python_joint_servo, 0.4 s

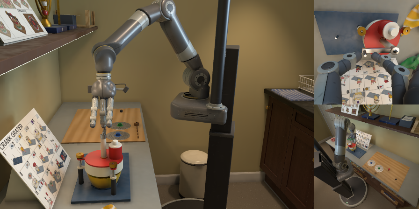R joints -31 26 28 101 -21 58 -67, 372 469 250, -5 16 -99, -33 93 17, 22, tips 0 -24 176, 30 125 157, 0 21 178, -30 124 158. Torso joints 790. Base. Camera -135 1535 672, 24 -93 -28, -96 -26 3
arm.servo_j([-0.533, 0.451, 0.482, 1.767, -0.363, 1.018, -1.166])
arm.gripper.move(0.022)
arm.move_thumb(0.000, -0.024, 0.176)
arm.move_index(0.030, 0.125, 0.157)
arm.move_middle(0.000, 0.021, 0.178)
arm.move_ring(-0.030, 0.124, 0.158)
torso.move(0.790)
base.move(0.000, 0.000, 0.000)

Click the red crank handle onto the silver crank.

arm.servo_j([-0.484, 0.380, 0.489, 1.766, -0.361, 1.110, -1.233])
arm.gripper.move(0.033)
arm.move_thumb(0.000, -0.031, 0.176)
arm.move_index(0.030, 0.124, 0.157)
arm.move_middle(0.000, 0.028, 0.178)
